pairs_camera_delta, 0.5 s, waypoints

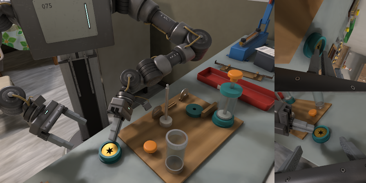R -192 130 618, 86 49 17, -17 58 -80, 92. L -80 151 651, -27 91 -33, -23 -39 -89, 7. Camera 544, -5 -81 -58

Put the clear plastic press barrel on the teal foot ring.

R: position x=+0 y=-1 z=+0 rotation rx=-0.1 ry=+0.0 rz=+0.0 | L: position x=+6 y=-22 z=+8 rotation rx=-0.1 ry=-0.1 rz=+0.0 grip=+1
